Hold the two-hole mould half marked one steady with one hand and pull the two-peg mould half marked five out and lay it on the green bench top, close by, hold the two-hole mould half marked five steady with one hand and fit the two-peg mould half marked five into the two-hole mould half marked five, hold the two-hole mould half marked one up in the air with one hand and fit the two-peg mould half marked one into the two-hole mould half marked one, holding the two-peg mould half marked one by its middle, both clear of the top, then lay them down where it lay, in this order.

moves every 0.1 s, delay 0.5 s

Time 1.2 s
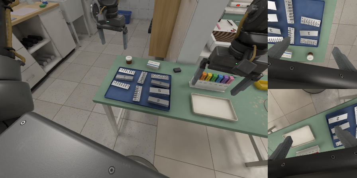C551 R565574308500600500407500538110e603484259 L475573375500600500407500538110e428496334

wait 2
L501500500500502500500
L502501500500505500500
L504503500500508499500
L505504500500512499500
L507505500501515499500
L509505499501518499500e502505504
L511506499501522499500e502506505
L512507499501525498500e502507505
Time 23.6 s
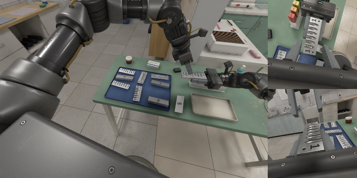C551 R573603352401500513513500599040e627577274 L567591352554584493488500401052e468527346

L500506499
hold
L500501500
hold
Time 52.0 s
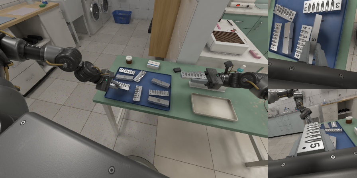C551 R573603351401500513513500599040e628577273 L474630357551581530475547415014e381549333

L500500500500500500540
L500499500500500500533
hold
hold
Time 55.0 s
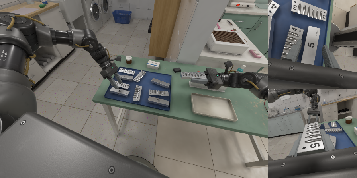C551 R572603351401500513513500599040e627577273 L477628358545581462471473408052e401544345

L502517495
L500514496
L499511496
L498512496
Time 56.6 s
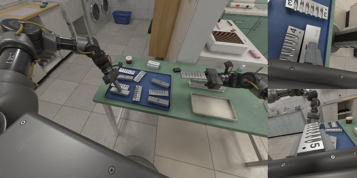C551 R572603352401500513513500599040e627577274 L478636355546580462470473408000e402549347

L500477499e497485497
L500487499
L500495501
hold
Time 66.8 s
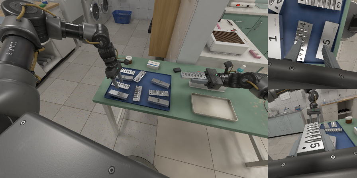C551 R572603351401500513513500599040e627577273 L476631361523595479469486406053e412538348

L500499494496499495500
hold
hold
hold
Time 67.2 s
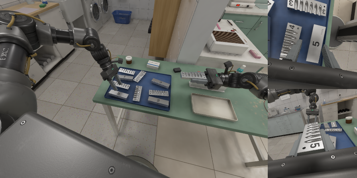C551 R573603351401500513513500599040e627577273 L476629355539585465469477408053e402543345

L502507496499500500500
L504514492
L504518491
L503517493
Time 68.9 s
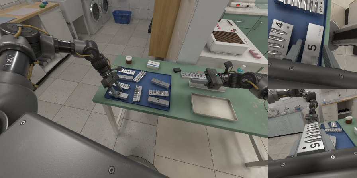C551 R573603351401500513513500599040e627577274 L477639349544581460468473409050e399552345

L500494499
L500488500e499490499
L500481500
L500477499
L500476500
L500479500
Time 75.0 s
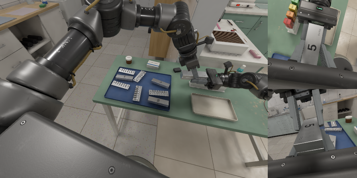C551 R573604351401501513513500599040e627577274 L577597351555583493487500401039e477529343

L499497500
L497491500
L494483500
R499500500 L491472501
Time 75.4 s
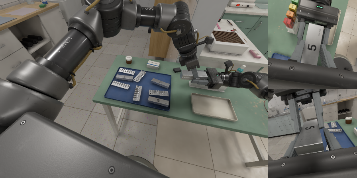C551 R573602352401500513513500599064e627577274 L577598351555583493487500401039e477529343

L486467505
L478473518
L472487532500502501500
L468503543500503501500
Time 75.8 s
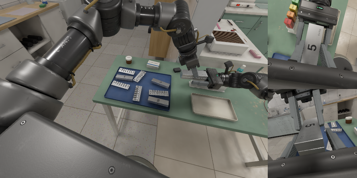C551 R573603351401500513513500599068e627577273 L576597351555583493487500401039e477529343

L469514546500503500500
L471525544500502500500
L474530539500502500500
L476537535501502500500
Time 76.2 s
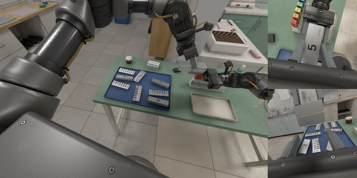C551 R572603352401500513513500599068e627577274 L570585356555583493487500401039e471522344

L479543531
L482548527500502500500
L485549524500502500500
L490550518
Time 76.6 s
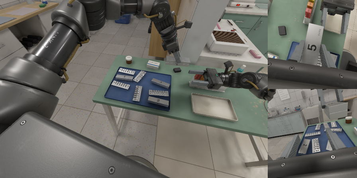C551 R573603351401500513513500599068e627577273 L558592373554584490483499401039e465526346

L494549511
L497543504
L499534501
L500523499
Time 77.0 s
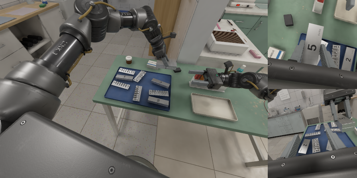C551 R573603352401500513513500599068e627577273 L550610386553584489480499402039e464537349

L500516499
L500508499
L500504499500501500513
hold
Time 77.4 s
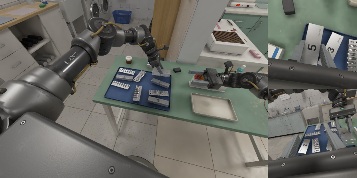C551 R573603352401500513513500599068e627577273 L547630390553584489479500402039e468551350

hold
hold
hold
hold
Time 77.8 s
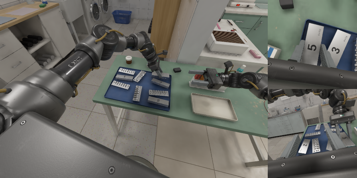C551 R573603352401500513513500599068e627577273 L547636390553584489480500402039e469556350

L500493500
L500484499
L498475494500499500500
L496471486
L491472472500498500500
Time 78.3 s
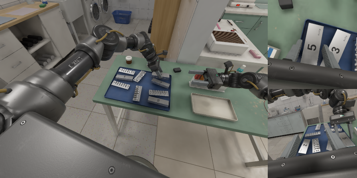C551 R573603352401500513513500599068e627577274 L547636390553584488479500402052e470556350

L488477459500497500500
L485487450500496500500
L484496448500496500500
L485507450499496500500
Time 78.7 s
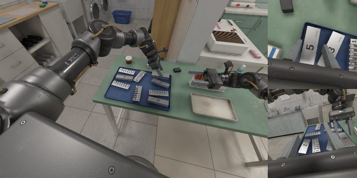C551 R573603352401500513513500599068e627577273 L547629388553584489480500402052e467552350

L487513454499496500500
L490515462
L492512472499498500500
L495507484
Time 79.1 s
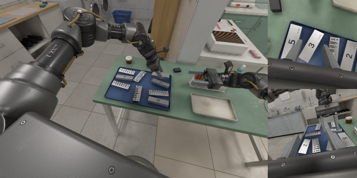C551 R573603352401500513513500599068e627577274 L542622372554584492484501401052e452544353

hold
hold
hold
L503511500
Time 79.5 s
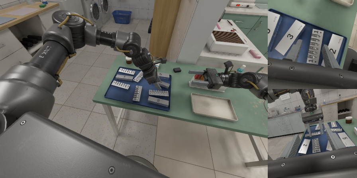C551 R573603352401500513513500599068e627577274 L537626355554584494489500401052e442546354

L506521500
L506525500e511515500
L505522501e508511501
L502518500
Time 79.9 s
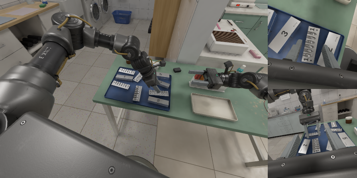C551 R573603352401500513513500599068e627577274 L536627352554584494490500401052e440547354

L500515500
L500508503
L500503505
L501500507
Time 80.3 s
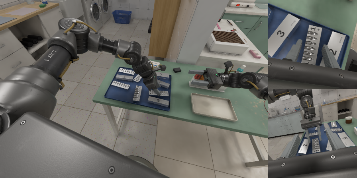C551 R573603352401500513513500599068e627577273 L538634352554584494490499401052e443552354

L500499508
hold
L497500502
L492500499
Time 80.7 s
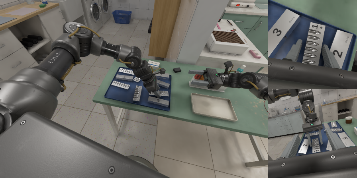C551 R573603352401500513513500599068e627577274 L539640353554584494490500401052e445555354

L486500498
L483499499
L482500500
L485500501
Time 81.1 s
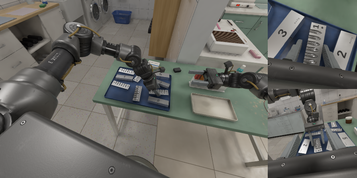C551 R573603352401500513513500599068e627577274 L539640356554584494490500401052e445555354

L490500500
L495500500
hold
hold
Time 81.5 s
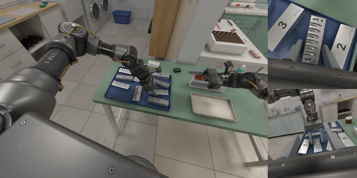C551 R573603352401500513513500599068e627577274 L533640355554584494490500401052e440555354

hold
hold
L500499499501500500460
L500499499501500500460
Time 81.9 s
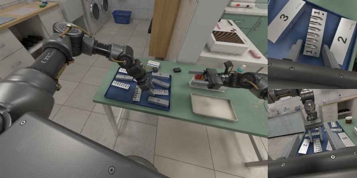C551 R573603352401500513513500599068e627577274 L530640356554584494490500401052e436555354

L500500499500500500460
L500500500500500500490
L500499500500500500490
L500495500500500500490
L500489500
L500481499
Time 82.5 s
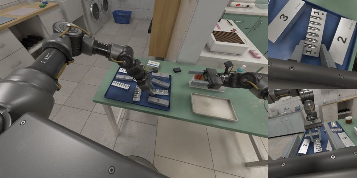C551 R573603352401500513513500599068e627577274 L530640355554584495490501401040e436555354

L500477499
L500475500
L500478500
L500486500
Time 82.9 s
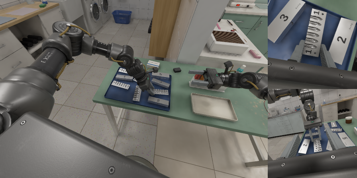C551 R573603352401500513513500599068e627577273 L530639355554584495490500401040e436554354

hold
hold
hold
L500487500
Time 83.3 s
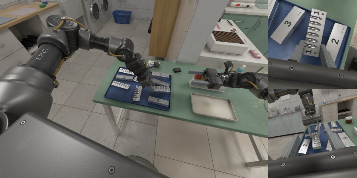C551 R573603352401500513513500599068e627577274 L530630355554584495490500401040e434549354

L500474500
L502459500e498471496
L504452498
L506446499
L508442499
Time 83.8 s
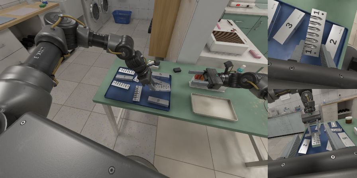C551 R573603352401500513513500599068e627577273 L530628355554584495490500401040e434547354

L509441499
L510442499
L513442499
L518447499e515467489
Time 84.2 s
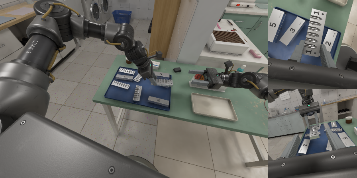C551 R573602352401500513513500599068e627577273 L530614355554584495490500401040e433537352

L529469498500501499500
L539497497
R500501500 L547519497
L548528498500501500500
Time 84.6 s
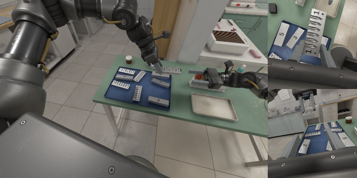C551 R573602352401500513513500599068e627577273 L534591355554584495490500401040e435523349

L544533497
L538533496
L527530497500500499500
L518526498
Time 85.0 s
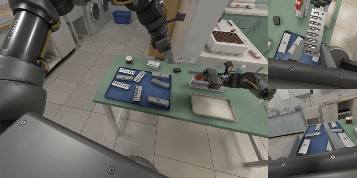C551 R573603352401500513513500599068e627577274 L545578354554584494489500401040e445516347

L508520499
L502515500
L499509500
L499504500
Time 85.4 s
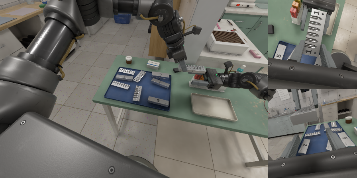C551 R572603351401500513513500599068e627577273 L560589353553584493488500401040e463523346

hold
hold
R500500500500500500460
R500500500500500500460
